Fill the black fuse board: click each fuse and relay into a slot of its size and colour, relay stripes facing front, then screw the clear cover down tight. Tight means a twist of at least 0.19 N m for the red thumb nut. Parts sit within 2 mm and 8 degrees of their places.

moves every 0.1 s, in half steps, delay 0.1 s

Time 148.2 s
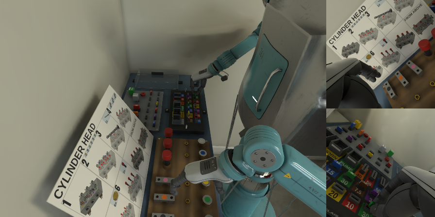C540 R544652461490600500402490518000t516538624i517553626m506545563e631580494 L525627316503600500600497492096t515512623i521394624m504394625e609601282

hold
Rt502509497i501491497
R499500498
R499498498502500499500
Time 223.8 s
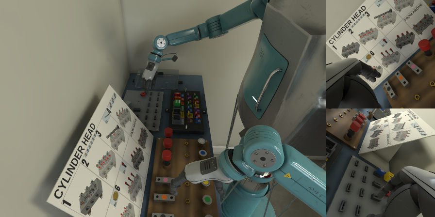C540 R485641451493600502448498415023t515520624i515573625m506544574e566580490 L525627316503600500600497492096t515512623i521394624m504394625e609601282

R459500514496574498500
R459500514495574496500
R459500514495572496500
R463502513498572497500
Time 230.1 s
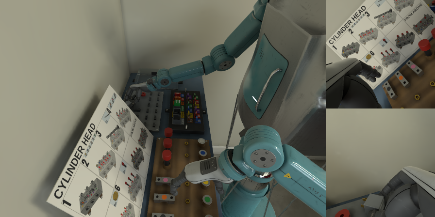C540 R459659447452571448426499567011t516528624i515565625m506544570e569603458 L525627316503600500600497492096t515512623i521394624m504394625e609601282

R500488500
R500486500m500500497
R498488501
R498492501m500500497
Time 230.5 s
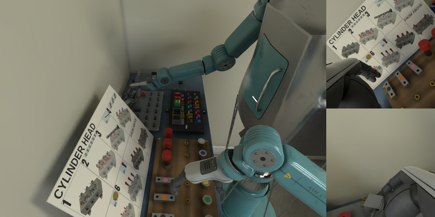C540 R459657446452571448426499567011t515528624i516565625m506544567e570603459 L525627316503600500600497492096t515512623i521394624m504394625e609601282

hold
Rm500501497
hold
R500494500e501498509
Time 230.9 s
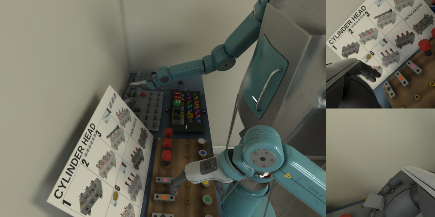C540 R459656447452571448426499567012t515528624i516565625m506545563e570603459 L525627316503600500600497492096t515512623i521394624m504394625e609601282

R501482502
R502474503503500498500
R507476507509498496500
R507484507518494490500
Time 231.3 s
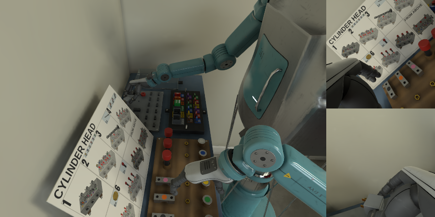C540 R460652447454573450425498566012t515528624i516565625m506545563e571603461 L525627316503600500600497492096t515512623i521394624m504394625e609601282

R503490505525492487500
R498494501530490484500
R500494500532490483500
R500494500533490485500
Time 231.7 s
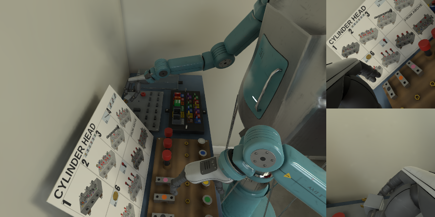C540 R460651449464585462421494561012t515528624i516565625m506545563e570602462 L525627316503600500600497492096t515512623i521394624m504394625e609601282

R500496500533490485500
R502498499532490483500
R501498502532492483500
R501498502532492483500t503523492
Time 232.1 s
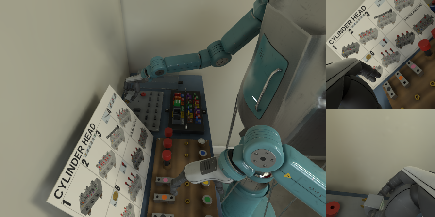C540 R461651450478596484416489553012t515528624i516565625m506545563e564599461 L525627316503600500600497492096t515512623i521394624m504394625e609601282

R501496502530490484500
R503498501532490483500
R503500501533492485500
R503500501533492485500
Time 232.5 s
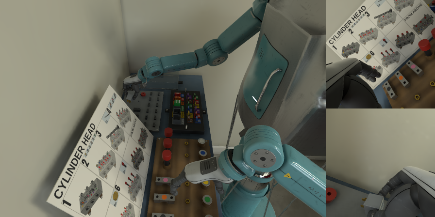C540 R462650451489599504411489545012t516528624i516565625m506545563e560597459 L525627316503600500600497492096t515512623i521394624m504394625e609601282

R502500503532490483500
R501500502530490484500
R502502499530490484500
R503502501532492483500
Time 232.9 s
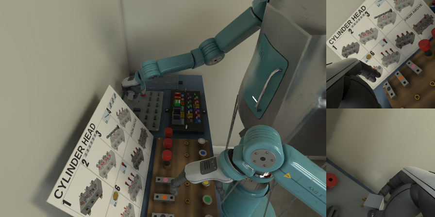C540 R463650452500596527407490536012t516528624i516565625m506545563e555595456 L525627316503600500600497492096t515512623i521394624m504394625e609601282

R503502501533492485500
R503502501533490485500
R502504499532490483500
R500504500530492484500
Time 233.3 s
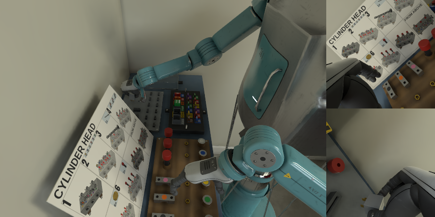C540 R464651453509585552404494527012t516528624i516565625m506545563e549591448 L525627316503600500600497492096t515512623i521394624m504394625e609601282

R502504499530492484500
R503504501529492485500
R504504502524492489500
R505508504516494491500
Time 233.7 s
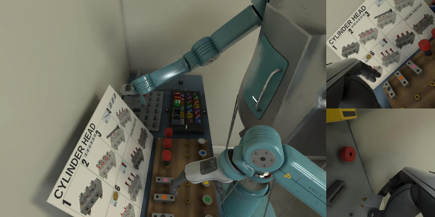C540 R465651454514571569402500520012t516528624i516565625m506545563e545588441 L525627316503600500600497492096t515512623i521394624m504394625e609601282

R505512507
R503512505502500499500
R502508503
hold
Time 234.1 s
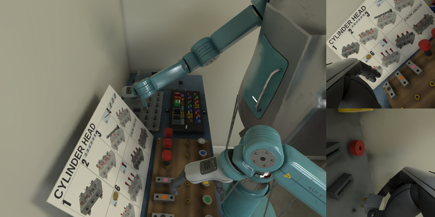C540 R465653455515568571402501519012t516528624i516565625m506545563e545588439 L525627316503600500600497492096t515512623i521394624m504394625e609601282

Rt504522493
hold
R500502500
R502506499
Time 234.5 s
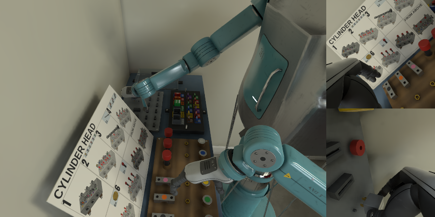C540 R465653455515569571402501519012t518528624i516565625m506545563e545588439 L525627316503600500600497492096t515512623i521394624m504394625e609601282

R502508499
R500508500
hold
R500502500
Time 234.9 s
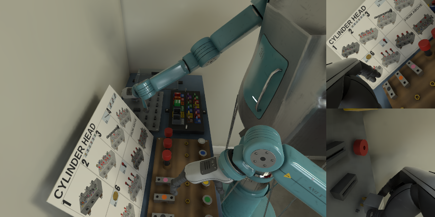C540 R465655455515569571402501519012t518528624i516565625m506545563e544587437 L525627316503600500600497492096t515512623i521394624m504394625e609601282

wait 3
Rt501523492
R500502500
R500504500
hold
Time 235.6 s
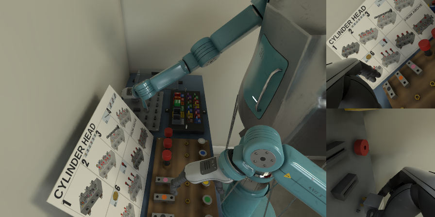C540 R466655455515569571402501519012t517528624i516565625m506545563e544587437 L525627316503600500600497492096t515512623i521394624m504394625e609601282

R499502498
R500502500
R500504500
hold
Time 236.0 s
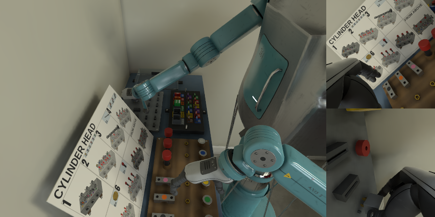C540 R466655455515569571402501519012t517528624i516565625m506545563e544586436 L525627316503600500600497492096t515512623i521394624m504394625e609601282

R500500500
hold
hold
hold
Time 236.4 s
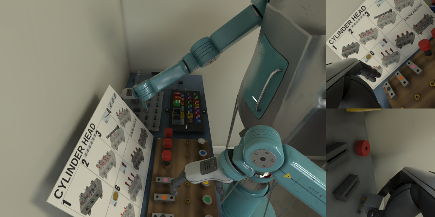C540 R465655455515569571402501519012t516528624i516565625m506545563e544587436 L525627316503600500600497492096t515512623i521394624m504394625e609601282

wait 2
Rt502520493i502480493
Rt501509498i501491498
Rt500499500i501500500
Ri501501500
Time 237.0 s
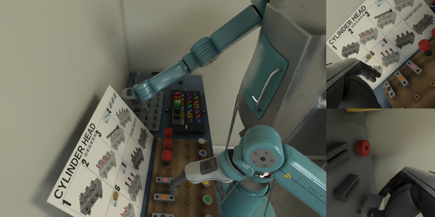C540 R465655455515569571402501519012t516527624i516565625m506545563e544587436 L525627316503600500600497492096t515512623i521394624m504394625e609601282

Rt500499500i500502500
Rt500498500i500502500
Rt500496500i500503500
Ri500503500
Rm500499504
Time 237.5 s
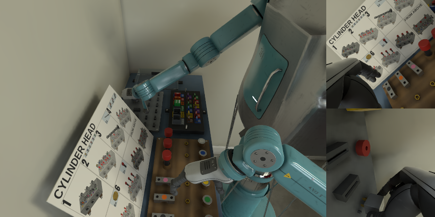C540 R465655455515569571402501519018t516524624i516569625m506545563e544587436 L525627316503600500600497492096t515512623i521394624m504394625e609601282

Ri499502500m500498507
Rt499499500m500498508
R500494500m500500506
R500486500m500501505
